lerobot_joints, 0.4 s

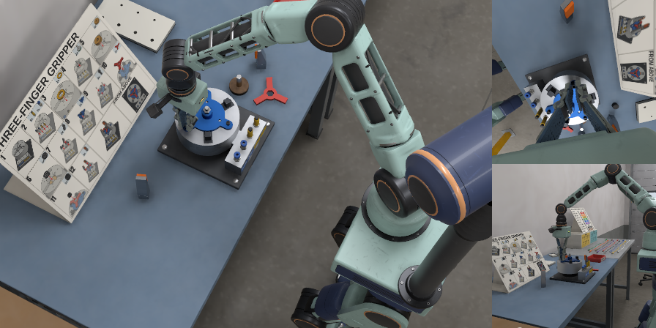R joints 30 44 42 97 -36 52 -62, 547 -4 132, 0 0 -100, 100 -4 0, 8. Torso joints 409. Base. Camera 49 682 1849, 17 -35 -92, -89 -47 1
{"j1.pos": 30.0, "j2.pos": 44.4, "j3.pos": 41.5, "j4.pos": 97.4, "j5.pos": -35.9, "j6.pos": 52.3, "j7.pos": -61.5, "grip.pos": 6, "t1.pos": 409.3, "forward.pos": 0.0, "left.pos": 0.0, "turn_left.pos": 0.0}

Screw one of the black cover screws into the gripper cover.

{"j1.pos": 22.6, "j2.pos": 41.0, "j3.pos": 30.7, "j4.pos": 97.2, "j5.pos": -26.5, "j6.pos": 49.3, "j7.pos": -18.0, "grip.pos": 0, "t1.pos": 409.3, "forward.pos": -0.1, "left.pos": 0.2, "turn_left.pos": 0.0}
